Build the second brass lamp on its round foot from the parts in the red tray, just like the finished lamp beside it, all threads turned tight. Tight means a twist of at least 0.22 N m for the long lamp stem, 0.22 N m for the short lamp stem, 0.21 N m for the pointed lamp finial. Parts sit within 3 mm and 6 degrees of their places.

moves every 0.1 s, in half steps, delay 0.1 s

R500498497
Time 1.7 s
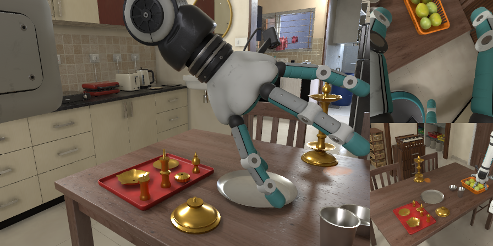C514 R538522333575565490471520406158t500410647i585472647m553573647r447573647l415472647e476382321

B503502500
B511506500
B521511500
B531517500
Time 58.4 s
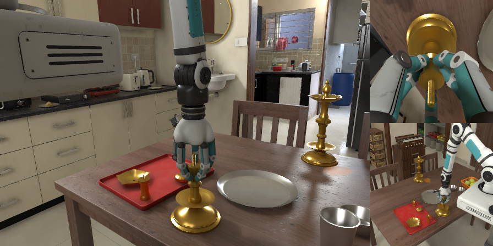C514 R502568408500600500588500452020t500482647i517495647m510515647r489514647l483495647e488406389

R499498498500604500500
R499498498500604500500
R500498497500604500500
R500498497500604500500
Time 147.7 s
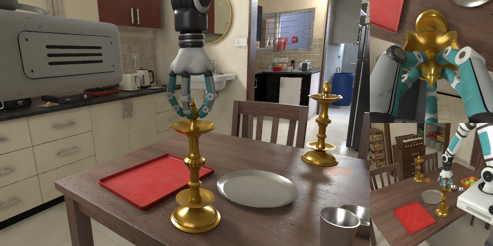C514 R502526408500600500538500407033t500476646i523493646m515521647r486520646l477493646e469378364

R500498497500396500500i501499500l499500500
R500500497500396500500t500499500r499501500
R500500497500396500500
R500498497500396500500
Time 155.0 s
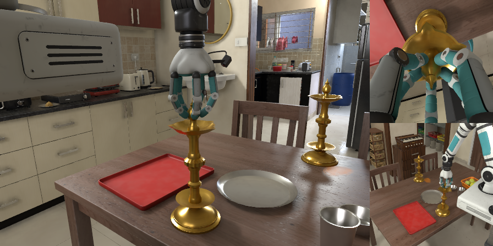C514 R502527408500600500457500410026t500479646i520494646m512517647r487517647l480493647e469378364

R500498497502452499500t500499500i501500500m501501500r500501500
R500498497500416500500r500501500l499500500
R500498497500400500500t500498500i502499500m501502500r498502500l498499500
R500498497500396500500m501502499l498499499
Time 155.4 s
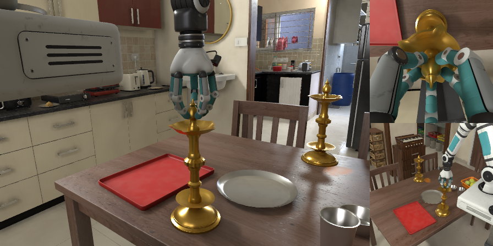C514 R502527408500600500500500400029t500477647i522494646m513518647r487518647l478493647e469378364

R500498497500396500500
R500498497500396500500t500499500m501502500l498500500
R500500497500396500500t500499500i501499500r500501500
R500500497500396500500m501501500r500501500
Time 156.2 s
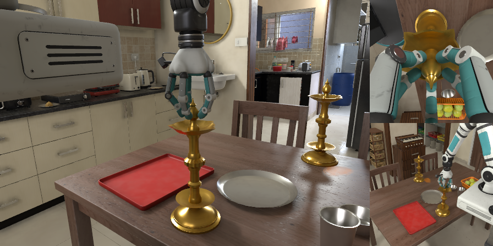C514 R502527408500600500600500501035t500475646i524492646m515521646r485521647l476492646e469378364

R500498497500396500500
R500498497500396500500
R500498497500398500500
R500498497500398500500
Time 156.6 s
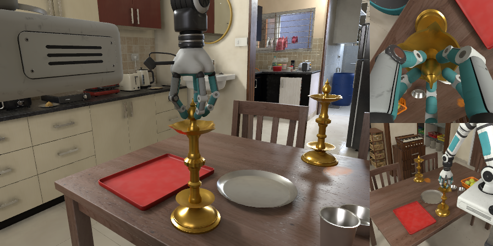C514 R502526408500600500570500572035t500474646i524492646m515521646r485521647l476492646e469378364

R500498497500396500500
R500498497500396500500
R500500497500396500500
R500500497500396500500
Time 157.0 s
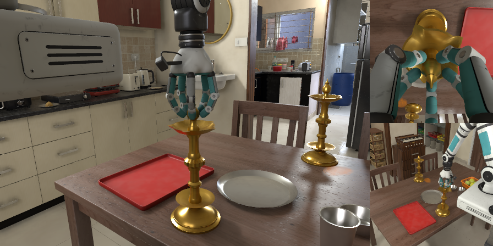C514 R502526408500600500498500600035t500474646i524492646m515521646r485521647l476492646e469378364

R500498497500396500500
R500498497500398500500
R500498497500398500500
R499498498500396500500
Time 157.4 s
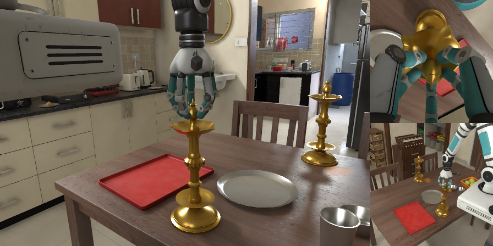C514 R502527407500600500428500569035t500474646i524492646m515521646r485521647l476492646e469378364

R499498498502396499500
R500498497502396499500
R500498497500396500500
R500498497500396500500
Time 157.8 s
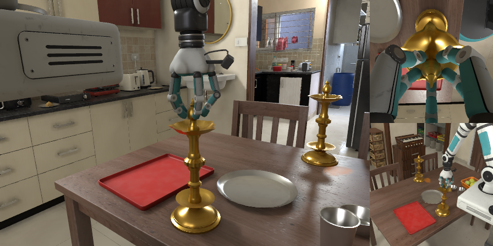C514 R502526408500600500400500497035t500474646i524492646m515521646r485521647l476492646e469378364

R500500497500398500500
R500500497500424500500
R500498497500466500500
hold
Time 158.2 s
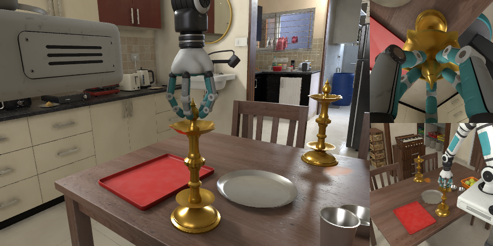C514 R502527408500600500421500438035t500474646i524492646m515521646r485521647l476492646e469378365

hold
Ri501500500
Rt500504500i497501500m498497500r502497500l503501500
R500498497502502499500t500507500i494502500m496494500r504494500l507502500
R500498497502506499500t500510500i491503500m494492500r506491500l510503500
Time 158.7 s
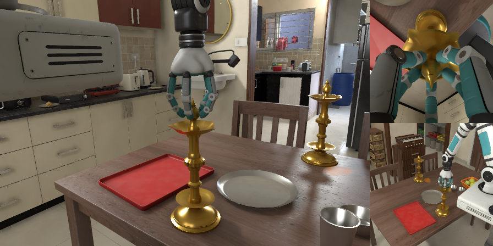C514 R502527408500600500421500438032t500476647i523492646m514520646r486520647l477493647e469378364

R497498497500514500500t500510500i489504500m493491500r506491500l511503500
R497500497500548500500t500502498i498501498m498497497r503496497l503501497
R499502496501584502500t500505495i493503494m495494494r505493493l507502494
R499504496501600502500t500508493i489504491m492491491r507489490l511503491
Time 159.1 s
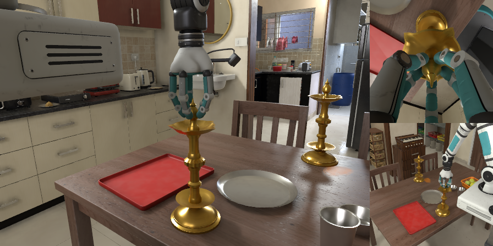C514 R502526408501600500408501461026t500479648i520493648m513517648r488517648l480494648e468378364

R500500497498604501500i490505493r506490493
R500498497498604501500i491504495l511503494
R500496497500604500500m493492495
R500496497500604500500
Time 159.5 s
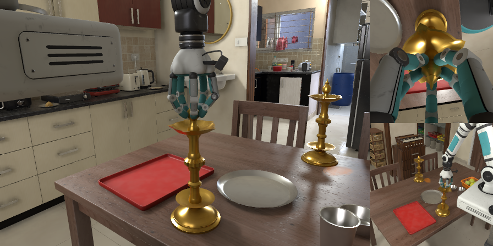C514 R502527408500600500407500537025t500480646i519493645m513516646r488517646l481494646e469378365

R499496498500604500500
R499496498500604500500
R500496497500602500500
R500496497500602500500
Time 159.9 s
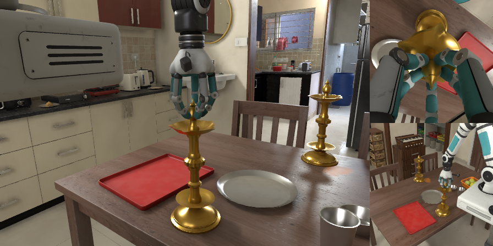C514 R502527408500600500461500592025t500480646i519493645m513516646r488517646l481494646e469378364

R499496498500604500500
R499496498500604500500
R500496497500604500500
R500496497500604500500
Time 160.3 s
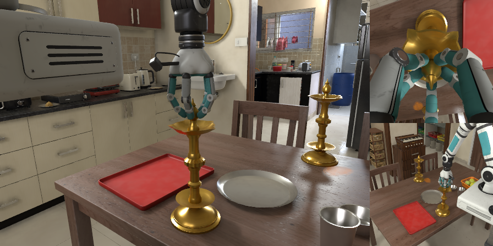C514 R502527408500600500538500593025t500480646i519493645m513516646r488517646l481494646e469378365

R500496497500604500500
R500496497500604500500
R500496497502604499500
R500496497502604499500i491505496m492492495r505490495l510502495
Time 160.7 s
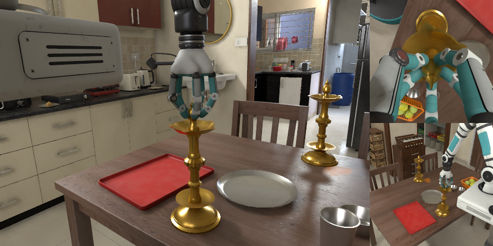C514 R502527408500600500593500538025t500480646i519493645m513516646r488517646l481494646e469378365

R500496497500604500500
R500496497501604502500
R500498497500602500500
R500498497500602500500
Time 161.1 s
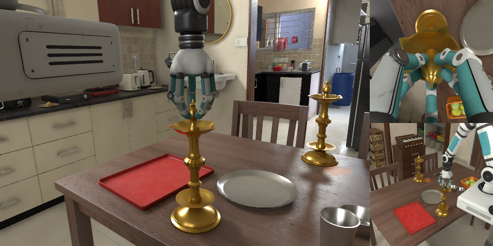C514 R502527408500600500592500461025t500480646i519494646m512517646r488517646l481494646e469378364

R500496497500604500500
R500498497500604500500
R500498497500604500500
R499496496500604500500
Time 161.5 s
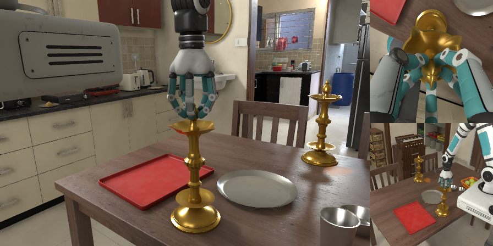C514 R502527408500600500538500407025t500480646i519494646m512517646r488517646l481494646e469378365

R499498496500604500500
R500498497500604500500
R500496497500576500500
R500496497500534500500i491503495r506490494
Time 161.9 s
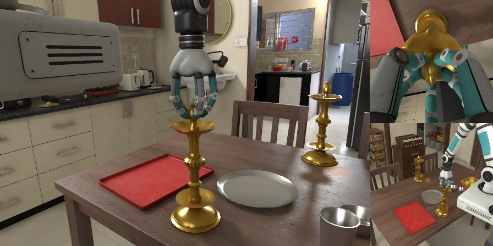C514 R502527408500600500463500407025t500480646i519494646m512517646r488517646l480493646e469378365

hold
hold
R500498497500500500500
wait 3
R500498497500498500500t500506497i493503496m494494496r505492496l508503496
Rt500502499i497501499m498498499r502497499l503501499
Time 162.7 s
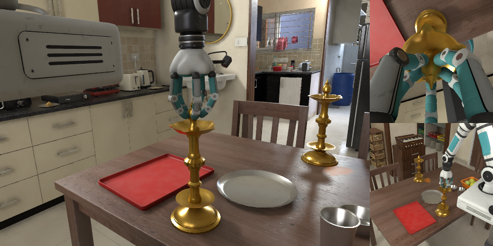C514 R502527408500600500455500410025t500480646i519493646m512517646r488516646l480493646e469378365

R499496498500496500500t500499500i501500500m501500500r500501500l499500500
R499496498500486500500m501500500
R500498497500454500500t500499500m500501500r500501500
R500498497501420502500i500499500m500501500r499501500l499500500
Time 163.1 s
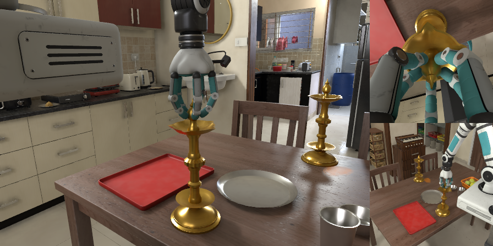C514 R502527408500600500460500408028t500478646i521493646m513518647r487518647l479493646e469378365

R500498497501404502500t500498500i502499500m501502500r498502500l498499500
R500498497502400499500
R500500497502400499500
R499498498500400500500t500499500m501501500r499501500l498500500
